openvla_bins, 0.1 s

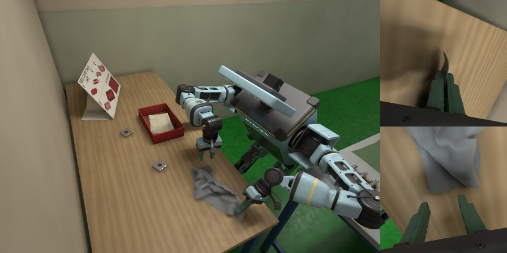R 80 151 1103, -7 77 63, -95 14 -28, 44. L 205 353 939, -62 75 23, -64 -31 -70, 3. Base. Camera 1688, 6 -77 -63

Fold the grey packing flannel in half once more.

131 131 131 129 123 123 102 128 128 128 128 128 128 0 128 128 128
